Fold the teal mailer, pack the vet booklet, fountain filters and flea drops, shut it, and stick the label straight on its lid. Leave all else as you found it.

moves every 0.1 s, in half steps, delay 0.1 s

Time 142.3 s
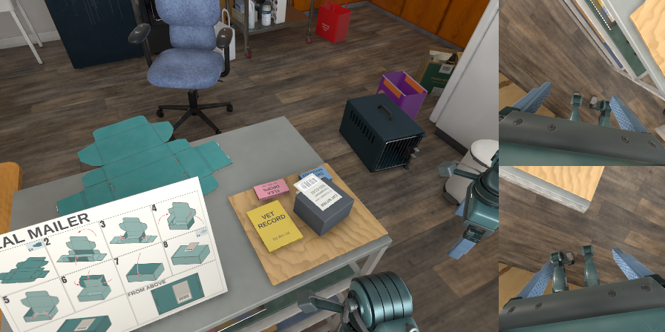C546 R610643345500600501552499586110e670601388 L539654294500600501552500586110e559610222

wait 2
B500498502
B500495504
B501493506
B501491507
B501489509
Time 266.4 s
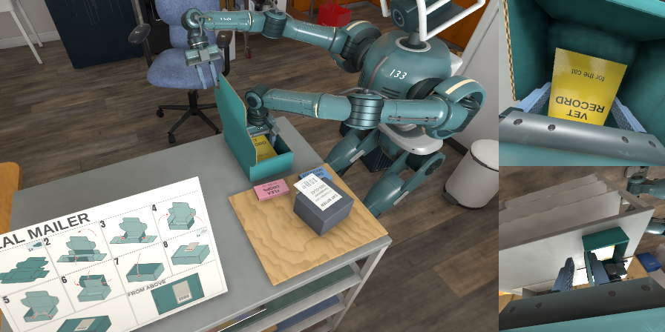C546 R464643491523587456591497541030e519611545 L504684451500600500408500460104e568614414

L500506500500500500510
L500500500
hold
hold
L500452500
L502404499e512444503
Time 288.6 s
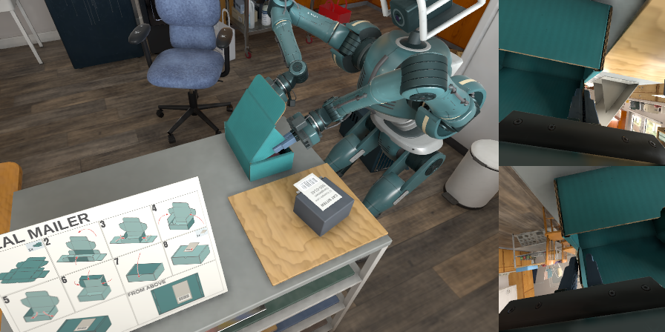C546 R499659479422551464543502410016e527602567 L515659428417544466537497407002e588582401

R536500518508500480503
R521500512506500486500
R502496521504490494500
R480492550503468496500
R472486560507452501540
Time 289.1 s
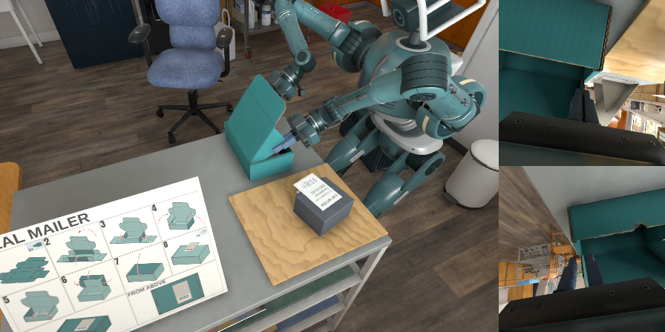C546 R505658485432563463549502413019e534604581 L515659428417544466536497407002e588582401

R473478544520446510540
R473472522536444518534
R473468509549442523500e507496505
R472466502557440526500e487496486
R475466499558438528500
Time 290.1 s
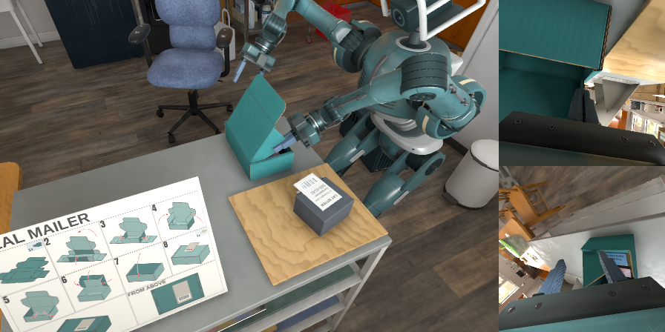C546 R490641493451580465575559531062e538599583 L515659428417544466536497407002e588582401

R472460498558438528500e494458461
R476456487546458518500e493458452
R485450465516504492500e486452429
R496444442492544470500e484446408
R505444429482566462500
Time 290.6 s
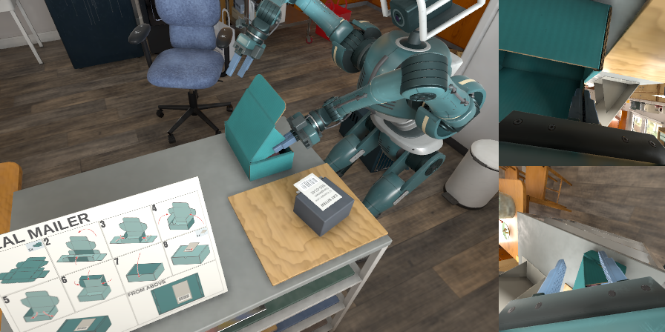C546 R485628488453586480558547567062e535586566 L515659428417544466536497407002e588582401

R515452417481560465500
R530472401489534481500
R543488388
R550498383e509480400
R542500399500500500500e514484413
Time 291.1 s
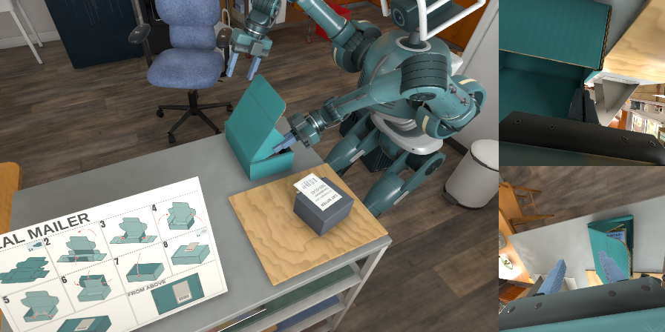C546 R494619458466593485585537537062e535578537 L515659428417544466536497407002e588582401

R523500447
R505500487
hold
hold
hold
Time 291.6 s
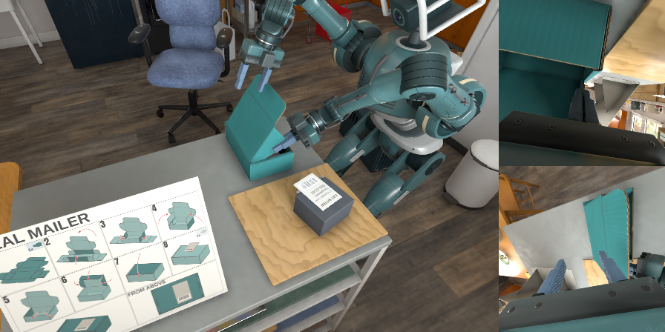C546 R497619451466593486585537537062e535577531 L515659428417544466536497407002e588582401

R519512515
R537524526499502498500
R535530523502502490500
R527534514508500480500
R520542508511500477500
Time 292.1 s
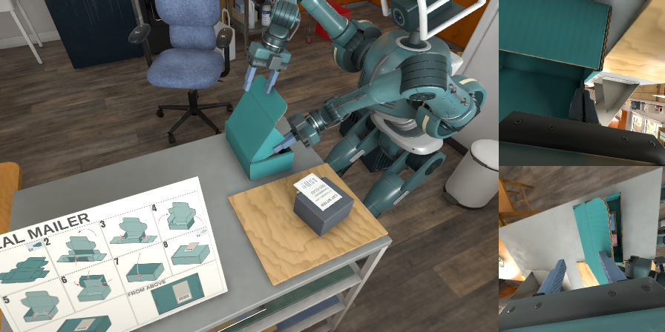C546 R504625456472595488588530537061e535578536 L516660428416543466536497407002e588582401

R517548507511500477500
R517554507511500477500
R517556507511500477500
R509552505511500477500
R498548501510500480500
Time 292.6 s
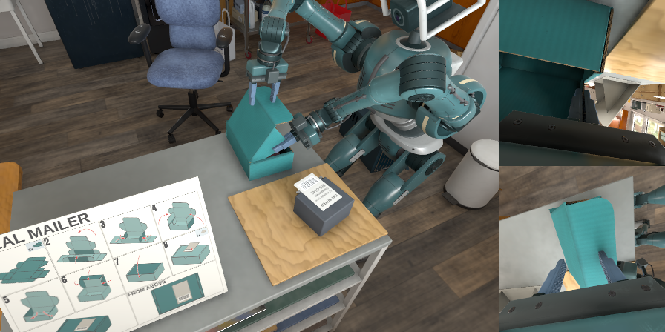C546 R508638457495600498592505539062e530585531 L515660429416543467535498406002e587583401

R489542496506500486500
R487536495503500492493e493516481
R487534495505500491500
R489530496506498488500
R492522497505498491500
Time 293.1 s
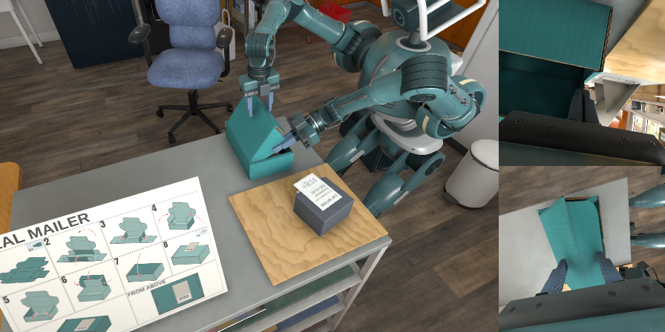C546 R505645456507600502592493539055e527591526 L515660428417544467536497407002e588583401

R495510498501500497500
R497508499
hold
L499500498499498498514
hold
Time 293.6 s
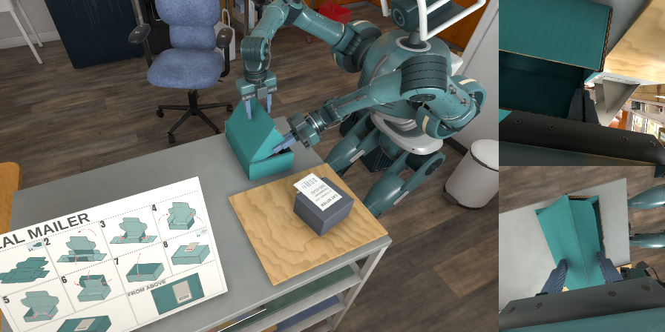C546 R505646456507600503592492539055e527591525 L515660428417544466536497407004e588583401

hold
hold
L503502501501500497500
L523500511506500490500
L543500519509500482500
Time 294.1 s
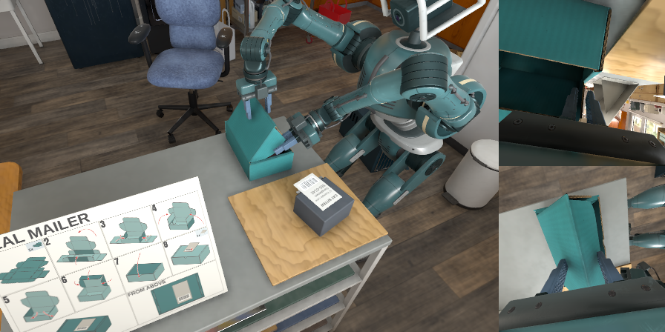C546 R505646456507600503592492539055e527591525 L519659430420550467537498407016e589581400

L548500521510500480500e527476496
L544500518510500480503e525476497
L530500512506500484500
L516498501504504489500
L518496473501520493500
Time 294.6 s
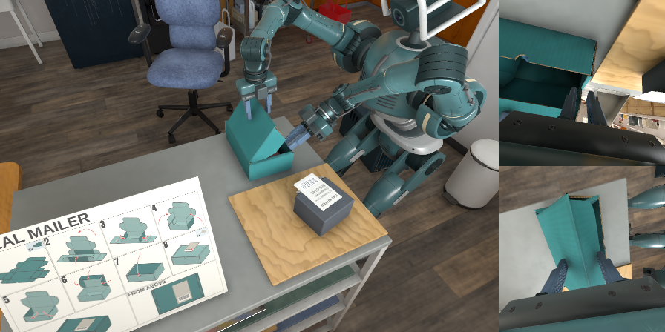C546 R505646456507600502592492539055e527591525 L528659432427563473533498406019e595577398

R500506500499500503500 L526490443500536496500e588524388
R506514504495500513500 L530484434507544492500e624542366
R513522505492502524500 L532480438512544483500e640538394
R514522506492502524500 L527476451513536480500e617524439
R511518504491500518500 L520474464514528478500e580520463
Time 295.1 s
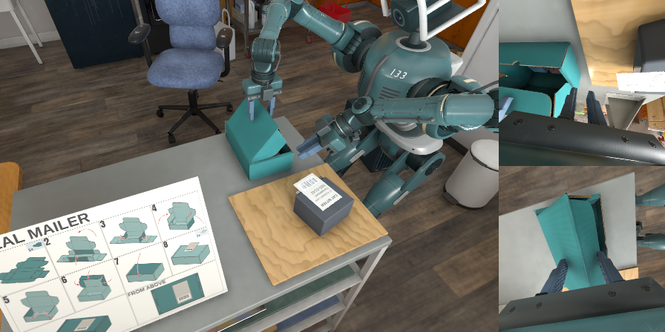C546 R507649457493600498592507538056e528588531 L536655418430572503500504400019e626584372

R508516503492500515500 L516474470513524476500e553532468
R509518505493500517500 L518476473512522479500e539548466
R509522505492500520500 L514488482508516485500
R511526504491500522500
R511530504491498522500
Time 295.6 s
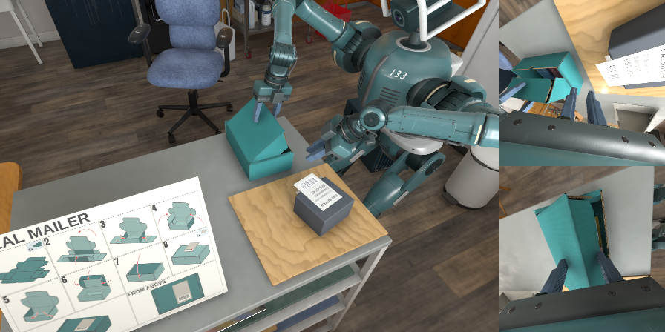C546 R510654458474596489589528536056e530584537 L539650412444580521485515402019e634592365

R511530504492498520503 L500500500500500500500
R511530504495500513500
R511526504500500504529
R509520505506500486500
R506514504513500467500
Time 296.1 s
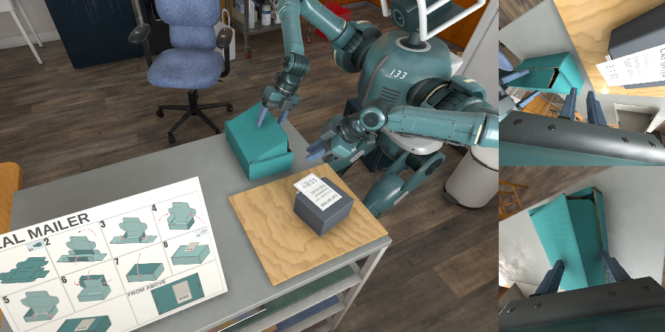C546 R513661459467594487587535536078e530584537 L539650412444580521485515402019e635592365

R512512506515500462500
R517514507514500464500
R520516508513500472500e489518486
R520516508509500478500
R514518506507498483500
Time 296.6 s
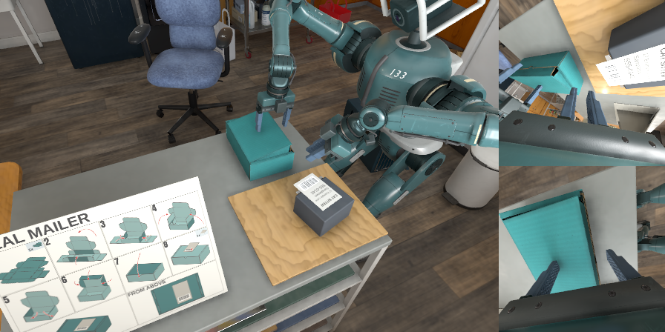C546 R517664461494600497592506538088e526590534 L539650412444580521485515402019e634592365

R506518504506498488500
R504516503504500494500
R501512502
R501510502
hold
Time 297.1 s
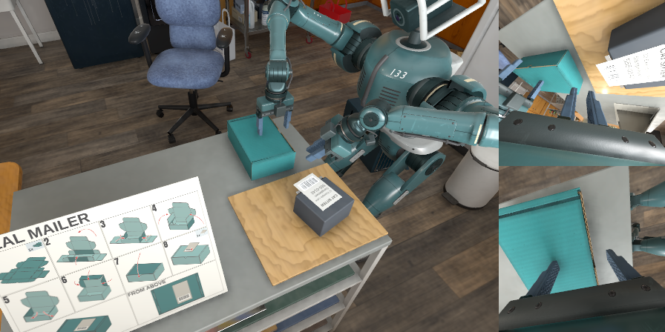C546 R518667461499600499592501538088e525592533 L539650412444580521485515402019e634592365

hold
R501472502501500497460 L496508502483490497521e476482514
R497440504501496497460 L493512503465480492500e447466528
R482432513496474500460 L491512504459476493500e432458539
R469444524490450503460 L492510502457476494500e429450555
R460454533485432505460 L493508503457476494500
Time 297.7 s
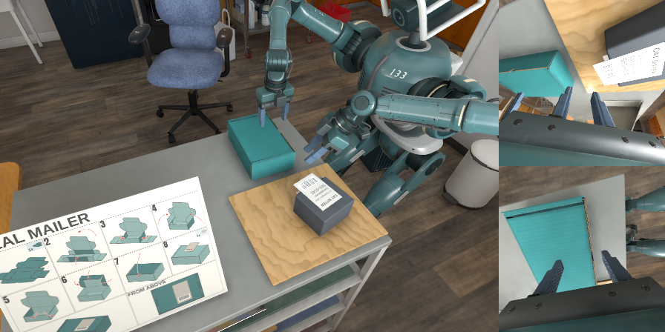C546 R515655463499600497586502551063e527590540 L538652412447584492500490400040e621583374

R456460541482420509460 L493506503459476493500
R455464544482416509460e496526571 L495508503459476493500
R454466542484414508460e498528561 L495508503459476493500
R454464542483414506500e498530550 L495508503459476493500
R455464544483414506500e499528540 L497506504459474493500
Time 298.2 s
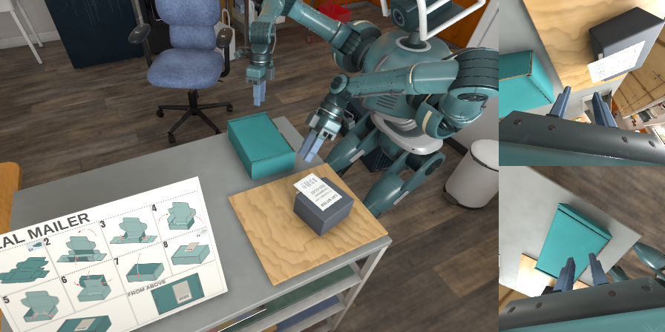C546 R502643476503598479518521596013e526597558 L536654413460573444521448417040e600573398

R457464543482414509500 L497506504459474493500
R460466542482420509500 L497504504459476493500
R475480526489452505500 L497504504459476493500
R493494508498484501500 L501506502462478494500e445538569
L512518488473486495500e459540522
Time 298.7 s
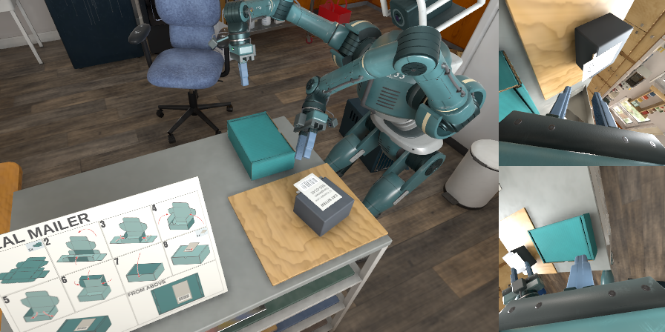C546 R494636484512595471465532588000e525602563 L535655414479549415533422447040e583579422

L520530477488494497500e480528490
L514522482
hold
hold
L500500500
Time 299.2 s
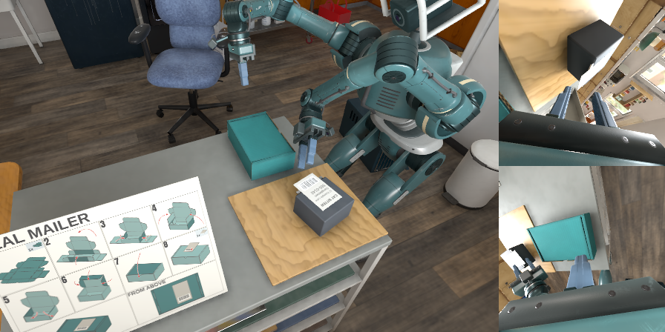C546 R494636484512595472465531588000e525602562 L538659411484541410534417456040e580583420

L501502497
L504508485
L506514471
L504516467
L502516468
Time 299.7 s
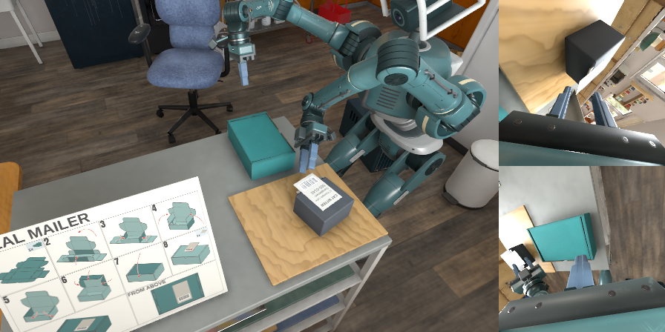C546 R494636484512595472465531588000e525602562 L539662406484541410534417456040e580583417

L502516468
L500514469e500512473
L498508483e500512478
hold
L500500500
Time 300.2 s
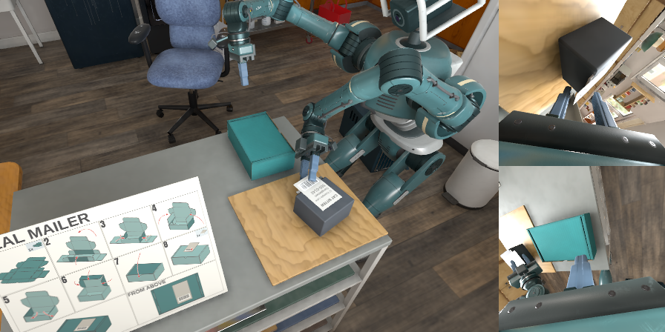C546 R494636484512595472465531588000e525602562 L539664400484541410534417456040e580585412

L500500500500500500482
hold
hold
hold
L500500500500500500487
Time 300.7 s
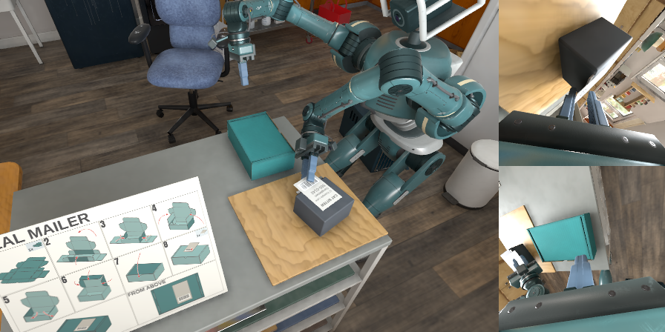C546 R494636484512595471465531588000e525602562 L539665400484542411534417455018e580585412

L500496500
L503490496500498500486
L503492496
L502500499
hold
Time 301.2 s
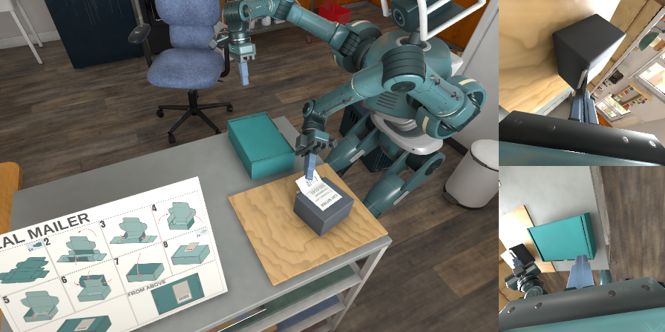C546 R494636484512595472465531588000e525602562 L539661400484540410534416457000e581584412

hold
hold
L498486501
L498464501
L497448504
L497442504
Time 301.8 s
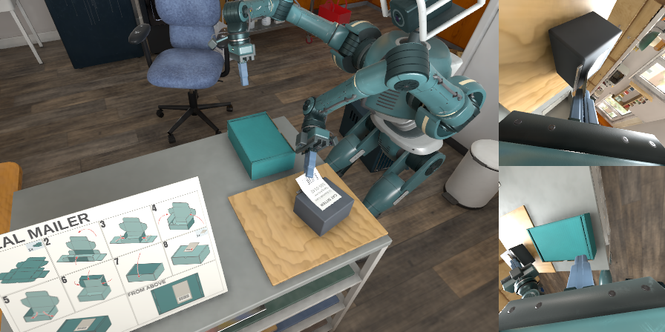C546 R494636484512595472465531588000e525602562 L539656400484541410534417456000e585580411

L496440506500502500500
L493446512500506500500
L481462529500526500500
L468480544500548500500
L464492555500558500500e521478503
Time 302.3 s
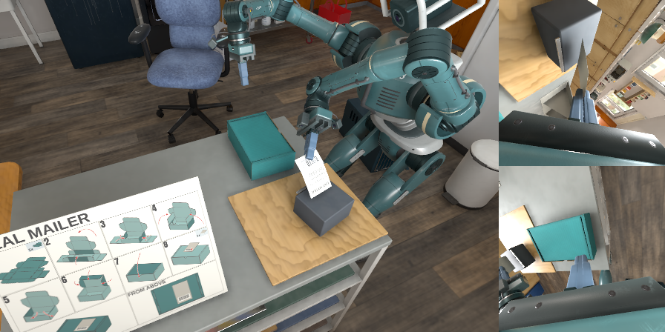C546 R494636484512595471465531588000e525602562 L534643406467542415524417450000e592573411

L463498562501560502500
L463500565501560502500
L463502565500558500500
L463500567500560500500
L467500569501560502500e515500475
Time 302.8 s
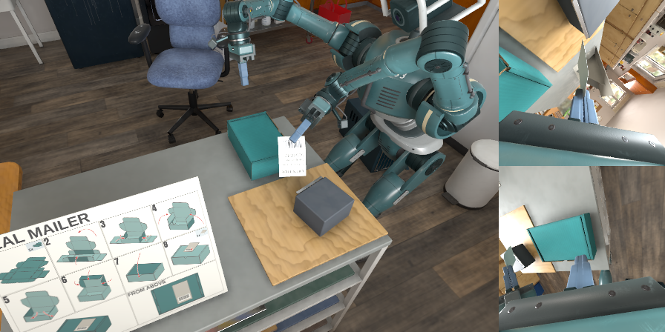C546 R494636484512595472465531588000e525602562 L525643422430542442496417444000e597570408

L469500568501560502500e514504473
L469500568500560500500e512510465
L469502568500560500500e509518458
L471502569500560500500e502534444
L473500569502560499500e495558425
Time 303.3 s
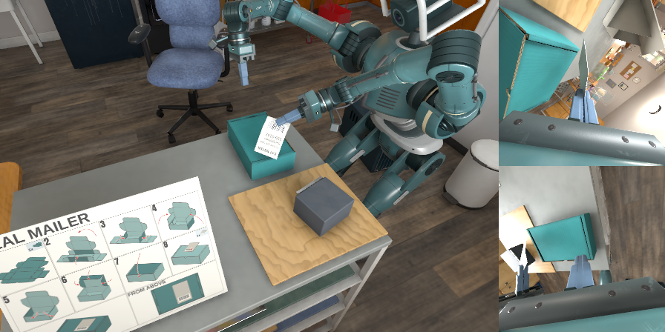C546 R494636484512595471465531588000e525602562 L516643442410541490467417456000e599574398

L475500568503560501500e490574420
L474500566501560502500e487580433
L479500561501556502500e487570451
L486498536501534502500e491542473
L494498510e497516490
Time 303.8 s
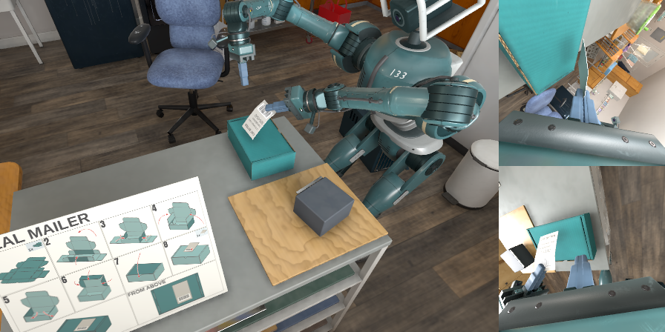C546 R494636484512595472465531588000e525602562 L510643460417541537449417478000e596591383

L498500501502502499500e500506496
hold
hold
R497518479 L495518498500498500500e489526492
R494534461 L490536498e480550485
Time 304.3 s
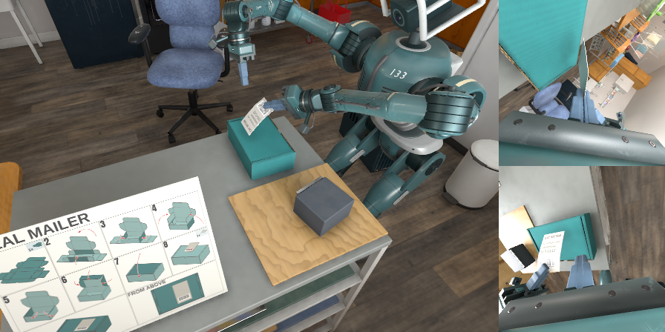C546 R494637482512595471465531588000e524603561 L509644461418541539448417479000e595594382

R491540453 L492538497e482552486
R493540454 L500530500e489544487
R496538455 L511530504e491548486
R496538455 L519532506e494552483
R500536458 L520534508e493556486
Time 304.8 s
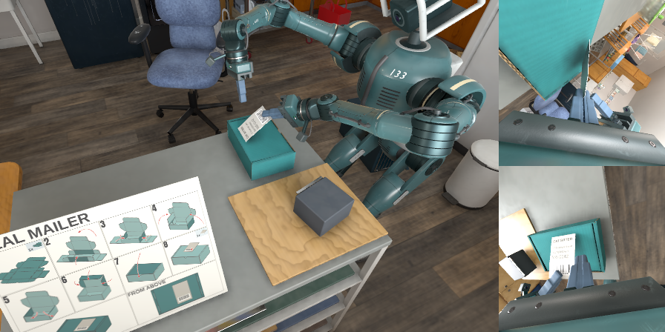C546 R492648469512595472465531588000e521606551 L511654461418542539448417479000e592607378

R507532463 L516536506
R512528465 L511534504e497546490
R514528464 L506530504e496550495
R514528464 L505522502e498538496
R514524469 L503514501e499520498
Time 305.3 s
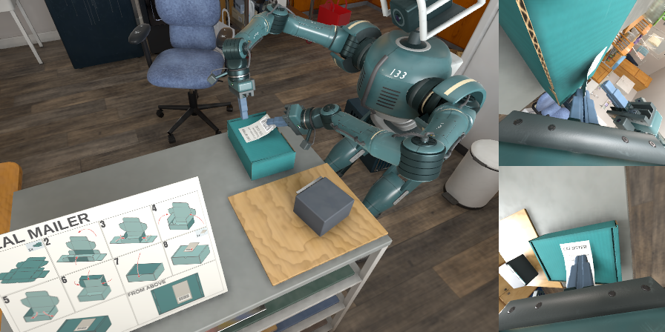C546 R495657459512595472465531588000e519608543 L513662462418542539448417479000e591620376

R507514483 L503508501e497508504
R502504495
L500500500
hold
R502504499
